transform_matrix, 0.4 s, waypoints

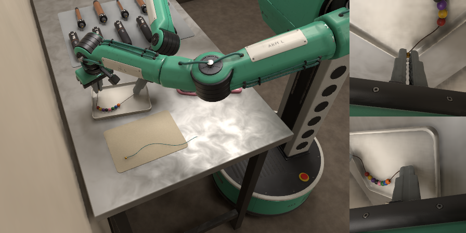R 626 -41 28, 55 -2 -84, -83 10 -55, 0. L 756 -77 44, 8 -24 -97, 92 39 -2, 6. Base. Camera 717 741 789, -18 -62 -76, -95 31 -3
right matrix: -0.092 -0.831 0.549 0.626 -0.995 0.097 -0.021 -0.041 -0.036 -0.548 -0.836 0.028; gripper: 0.000
left matrix: -0.382 0.921 0.080 0.756 0.888 0.389 -0.244 -0.077 -0.256 -0.022 -0.966 0.044; gripper: 0.006
base: 0.000 0.000 0.000

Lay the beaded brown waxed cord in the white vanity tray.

right matrix: -0.093 -0.832 0.548 0.625 -0.995 0.096 -0.023 -0.042 -0.033 -0.547 -0.836 0.024
left matrix: -0.382 0.921 0.081 0.753 0.888 0.389 -0.245 -0.082 -0.257 -0.022 -0.966 0.022; gripper: 0.000
